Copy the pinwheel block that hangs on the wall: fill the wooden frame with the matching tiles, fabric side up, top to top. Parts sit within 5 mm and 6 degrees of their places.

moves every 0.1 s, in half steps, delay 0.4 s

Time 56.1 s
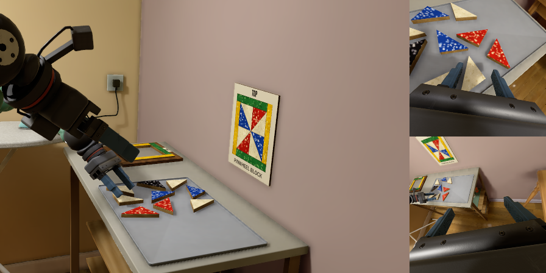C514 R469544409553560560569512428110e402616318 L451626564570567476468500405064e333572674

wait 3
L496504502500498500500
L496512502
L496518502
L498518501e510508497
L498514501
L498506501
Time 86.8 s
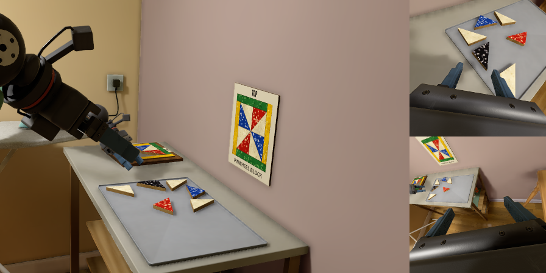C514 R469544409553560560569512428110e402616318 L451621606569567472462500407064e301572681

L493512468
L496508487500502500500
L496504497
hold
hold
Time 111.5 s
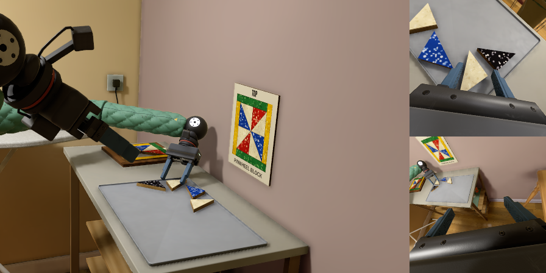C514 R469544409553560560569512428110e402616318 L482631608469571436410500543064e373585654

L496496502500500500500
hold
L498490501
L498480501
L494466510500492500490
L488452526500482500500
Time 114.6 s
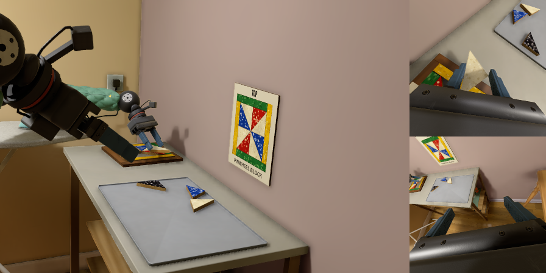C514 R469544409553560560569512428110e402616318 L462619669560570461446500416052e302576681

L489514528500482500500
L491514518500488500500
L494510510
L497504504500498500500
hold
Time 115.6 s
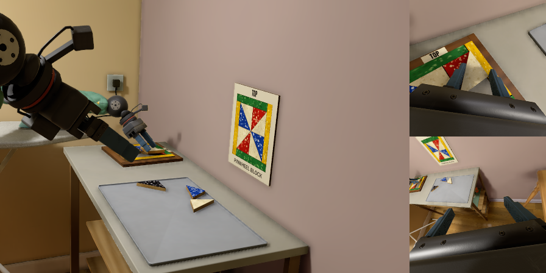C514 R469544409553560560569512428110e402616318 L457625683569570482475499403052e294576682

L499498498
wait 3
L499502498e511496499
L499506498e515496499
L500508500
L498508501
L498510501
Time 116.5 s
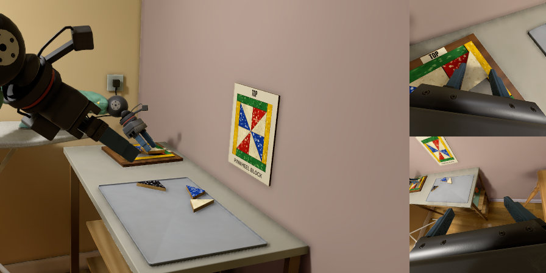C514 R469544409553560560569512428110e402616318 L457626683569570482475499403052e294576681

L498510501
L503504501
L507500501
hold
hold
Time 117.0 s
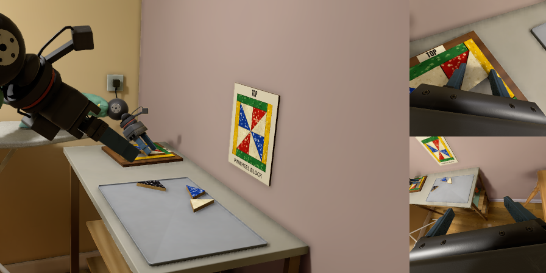C514 R469544409553560560569512428110e402616318 L458629683569570482475499403052e295576682

hold
L498496501500500500513
hold
hold
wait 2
L499486498
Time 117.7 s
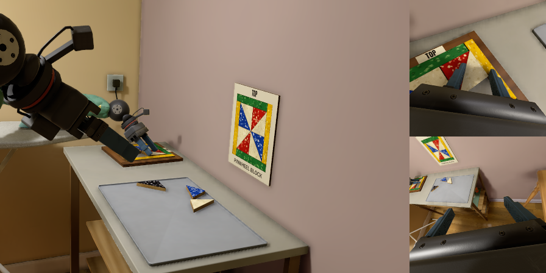C514 R469544409553560560569512428110e402616318 L459629683568571482475499403052e296576681

L502474490502496499500
L512468465501490497500
L523466438499482498500
L534472417499476498500e540456492
L536480409500472496500e550452489
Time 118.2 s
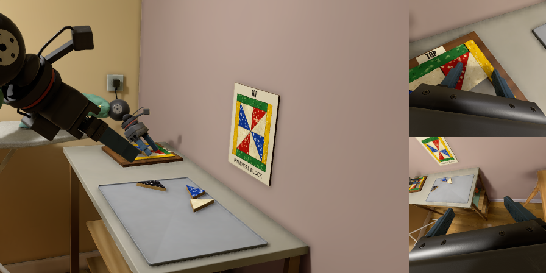C514 R469544409553560560569512428110e402616318 L459627683569571482475499403065e296575681

L538484404500470496500e560454487
L537488407500470496500e566464486
L537492407500470496500e575472484
L537494405498470496500e586482481
L536494409498472496500e585486479
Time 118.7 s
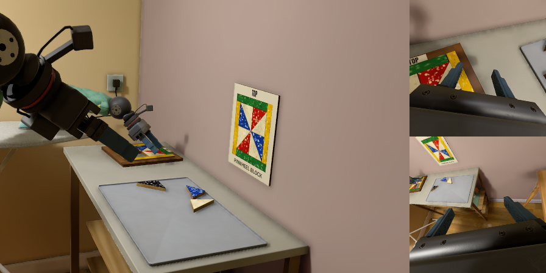C514 R469544409553560560569512428110e402616318 L467621663573569497495500400065e304564679

L536494408500472496500e596488474
L536494408502470495500e604490468
L536498408501470497500e612488460
L536500408501470497500e615490454
L536496408502470495500e616490447
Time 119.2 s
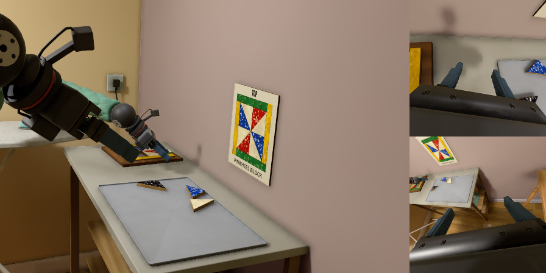C514 R469544409553560560569512428110e402616318 L478620638573566516522500403065e325559674

L536500408502472495500e619494439
L535500410501472497500e618494430
L536500409501472497500e619494421
L535502406503470496500e619500414
L536504408503470496500e617504406
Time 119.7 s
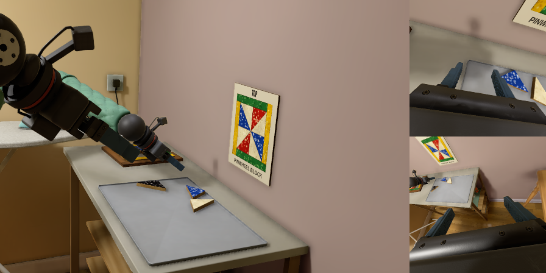C514 R469544409553560560569512428110e402616318 L489620612568563538549500413065e354555661

L535508410504472498500e609508404
L531508416504474498500e597512407
L525508428501478497500e582520416
L518510445501484497500e563520432
L512512465502490499500e545518450
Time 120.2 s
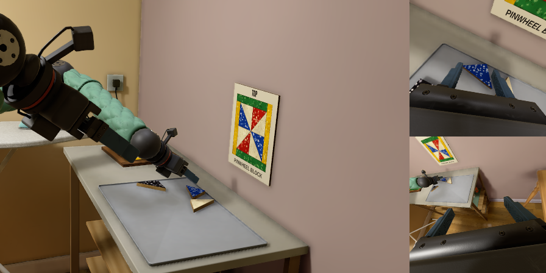C514 R469544409553560560569512428110e402615318 L499621587557561556570500429065e383554639

L505508482502494499500
L500504496
hold
L498498501
hold
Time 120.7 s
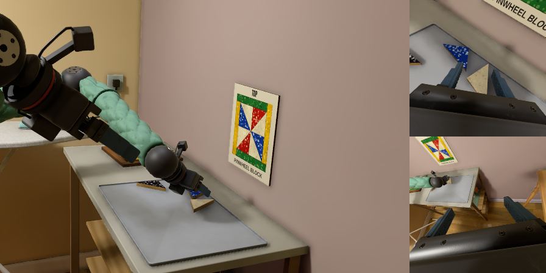C514 R469544409553560560569512428110e402615318 L505625571547559566581500442065e396557625

hold
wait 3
L495496503
hold
hold
L498498501
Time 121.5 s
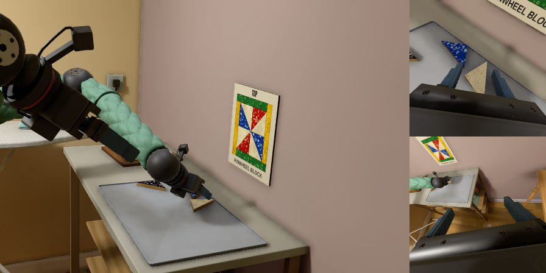C514 R469544409553560560569512428110e402615318 L506625571548558566581500441065e397557624

hold
L498500501
L498506501
L499514498
L499518498
L498516501
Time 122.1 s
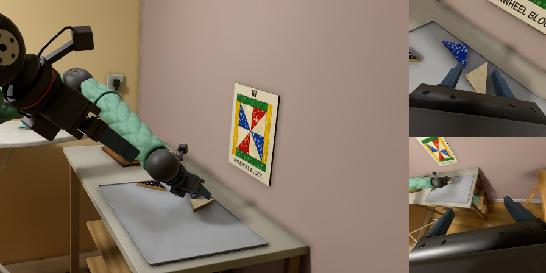C514 R469544409553560560569512428110e402615318 L505626571548558566581500441065e396557625

L496510502
L496504502
hold
L498496501498498501500
hold
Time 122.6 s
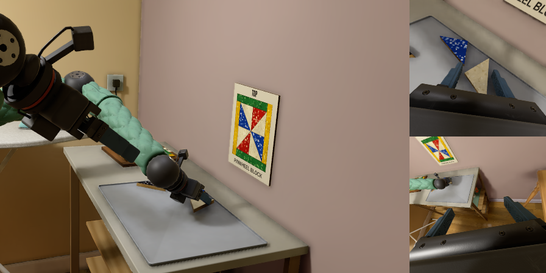C514 R469544409553560560569512428110e402615318 L506630571547558566581500441065e397560624

hold
L497498499500502500481
hold
L496496502
hold
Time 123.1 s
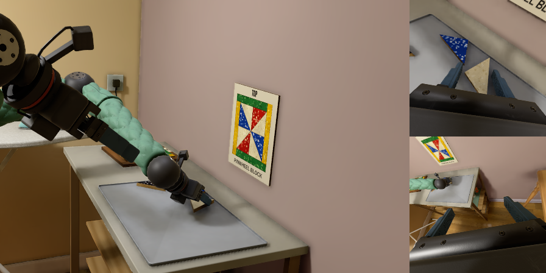C514 R469544409553560560569512428110e402615318 L506630571547559566582500442065e398560624

hold
hold
hold
hold
L498490501
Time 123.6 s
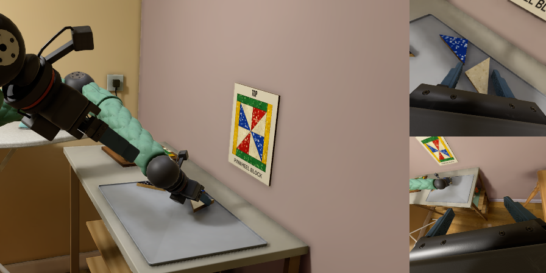C514 R469544409553560560569512428110e402615318 L505630571547559565581500441053e397560624

L496478502499498498490
L487466515
L475456536500496500500
L462456560500494500500
L452464576500494500500e455482546
L445474588500492500500e446486555
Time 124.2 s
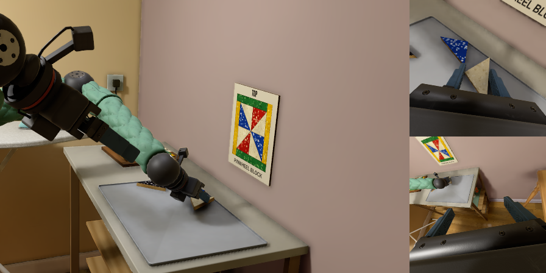C514 R469544409553560560569512428110e402615318 L504626573547559566582500442052e396558626

L443482589500492500500e447494552
L444488587500492500500e448498549
L443490589500490500500e445502551
L444492591500490500500e444504549
L443492589500492500500e442504546
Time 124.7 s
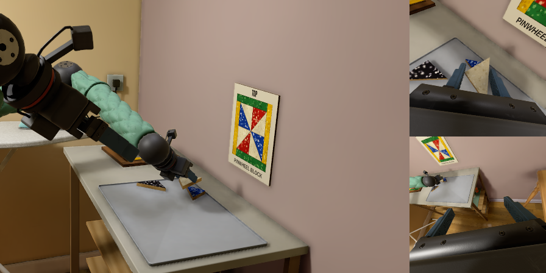C514 R469544409553560560569512428110e402615318 L492619592543559568585499447052e381553640

L443494589500492500500e441504544
L443496589500490500500
L444496591500490500500
L445498588501492502500e439508536
L443498589501492502500e437508535
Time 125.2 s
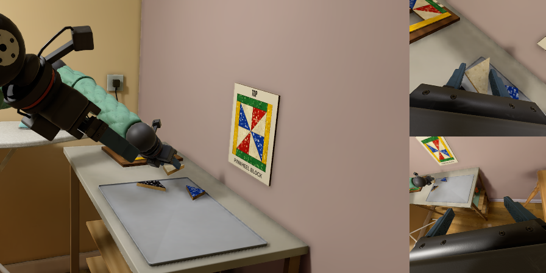C514 R469544409553560560569512428110e402616318 L478617616538559572589499454052e362552655

L443500589500492500500e436510533
L444500587499492498500e439512529
L443502589500490500500e435516531
L445504588500492500500e438520528
L445504588502492499500e436516524
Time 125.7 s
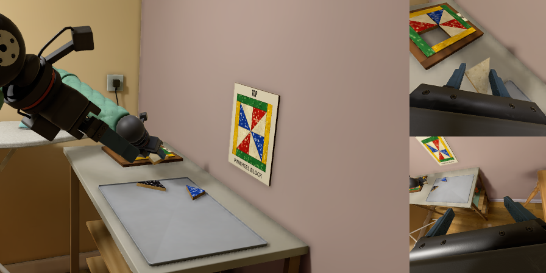C514 R469544409553560560569512428110e402616318 L463617641531559574592500461052e343554667

L442506588502492499500e437518521
L444506587500492500500e441520520
L447510583500492500500e446522517
L453514573500492500500e455518513
L460516561500494500500
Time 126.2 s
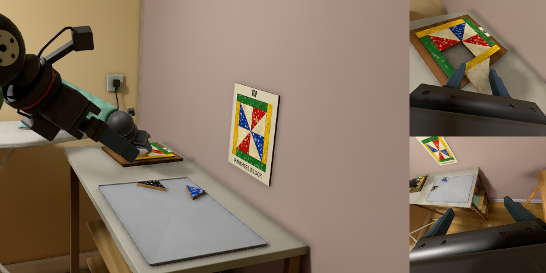C514 R469544409553560560569512428110e402616318 L448619665526559577595500468052e322558675

L472514544500496500500
L482512527
L490508511
L495504503
hold
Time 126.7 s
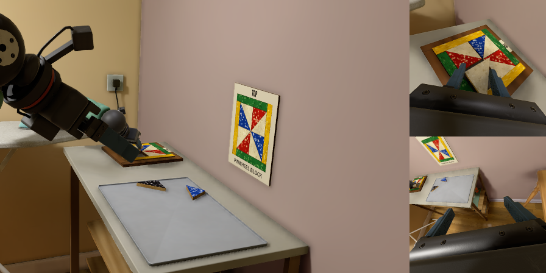C514 R469544409553560560569512428110e402616318 L437623683521559578597500474052e308563678

hold
hold
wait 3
L500498500
hold
hold
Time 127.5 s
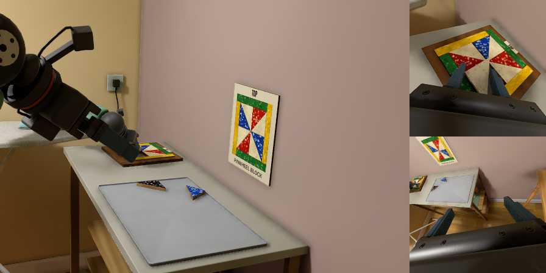C514 R469544409553560560569512428110e402616318 L436625684521559578597500474052e307564679

hold
L496502500500498500500
L497506499
L498508501
L498510501
L498512501
L496510500
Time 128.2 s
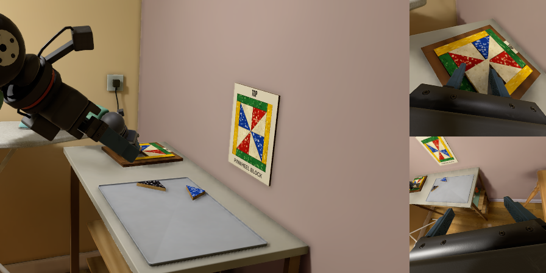C514 R469544409553560560569512428110e402616318 L436625684520559578597500475052e308564679

L494506501
hold
L496498502
L496498502
hold
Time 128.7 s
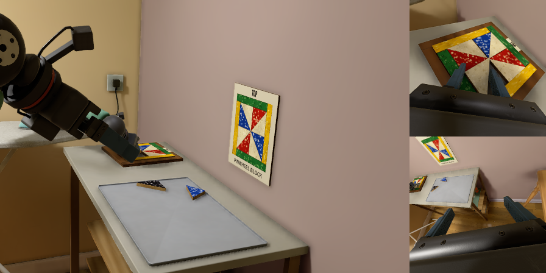C514 R469544409553560560569512428110e402616318 L436629684520559578597500475052e308565679

hold
L498498501500500500512
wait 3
L497496499
L497486499
L503474492499498498500e513486496
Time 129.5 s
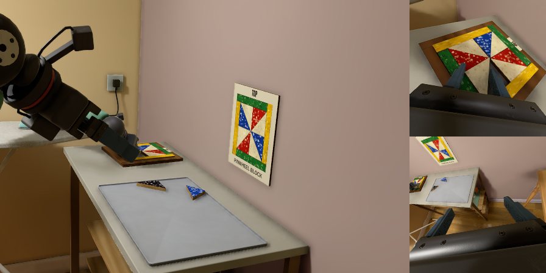C514 R469544409553560560569512428110e402616318 L436629684520559578597500475064e308566679

L519468471496496500500e541478489
L538468449494492501500e567474483
L552474433492490502500e591476477
L559480423490488503500e600480472
L560486418490486503500e608484466
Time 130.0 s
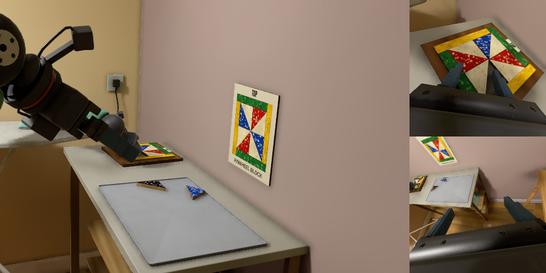C514 R469544409553560560569512428110e402616318 L437625683519559578597500476064e311563678

L557492420489486501500e604490463
L559492419489486501500
L557492420491488500500
L559496419491488500500
L559498419489486501500e599502448
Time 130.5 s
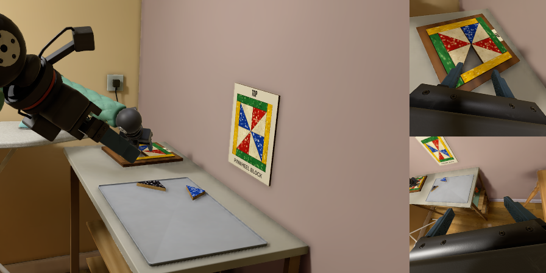C514 R469544409553560560569512428110e402616318 L452620663510566575599500487064e336557670

L560498418489486501500
L560498418488488499500e592504443
L560500418488488499500e592486432
L559498419490488498500e587482427
L560500416490486498500e586494425
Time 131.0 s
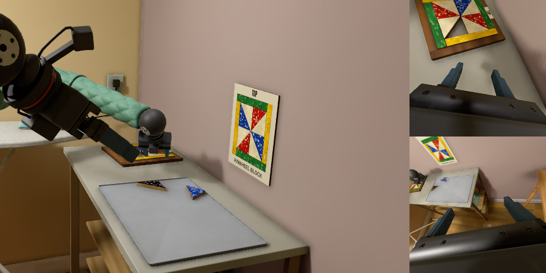C514 R469544409553560560569512428110e402616318 L469620640500573569600500500064e360557658

L559504419490486498500e584490420
L560504421490488498500e579496420
L558506421490488498500e575516424
L553512426490488498500
L546512434492490497500
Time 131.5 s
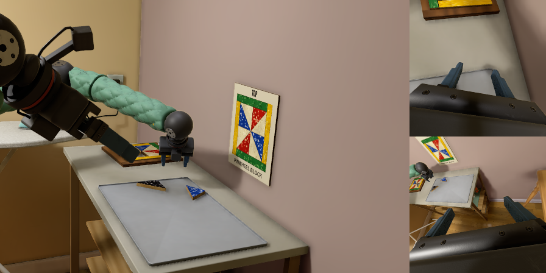C514 R469544409553560560569512428110e402615318 L486621617492579561599500513064e382552640

L534512450494492496500
L522514467495496498500
L510508484
L502504495499500498500
hold
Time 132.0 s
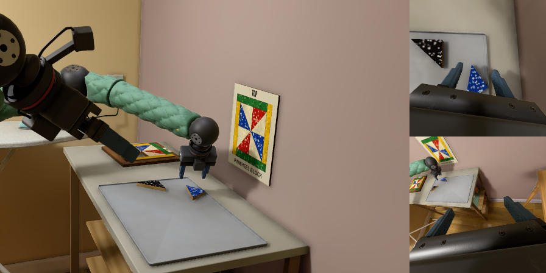C514 R469544409553560560569512428110e402615318 L501624597487584553597500523064e397556624

hold
hold
L498504501
L498512501
L498518501500502500500
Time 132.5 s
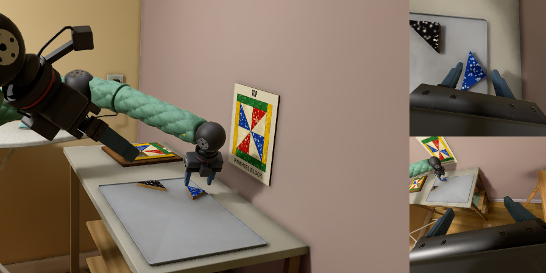C514 R469544409553560560569512428110e402615318 L504626594487585551597500524064e398558623

L498518501
L496514500
L496506500
hold
L498498501
hold
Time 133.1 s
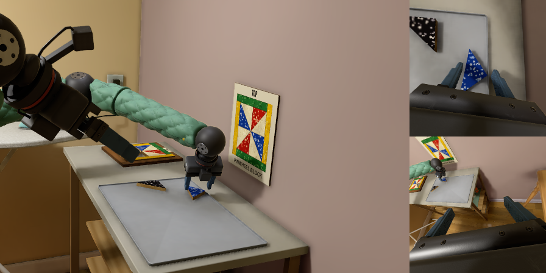C514 R469544409553560560569512428110e402615318 L504631594488585552597500524064e399560623

hold
L498496501500500500482
hold
hold
hold
L496494502
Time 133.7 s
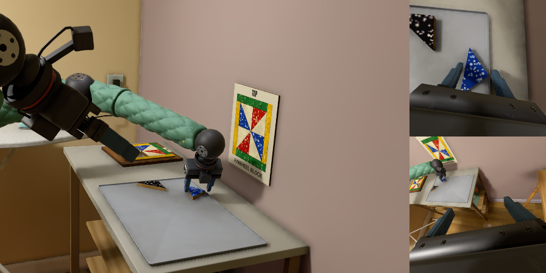C514 R469544409553560560569512428110e402615318 L504631594488585552597500524058e399561623

L496484502
L494472505500500500490
L481456525500504500500
L466448550500508500500
L453454573499510498500
L445470584500512500500
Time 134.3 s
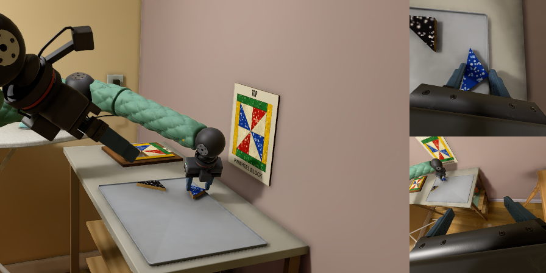C514 R469544409553560560569512428110e402615318 L503629595487585552597500524052e398559623

L440480593500514500500
L439486591500516500500
L439490591500516500500e431494560
L439494591501514502500
L440494593500514500500
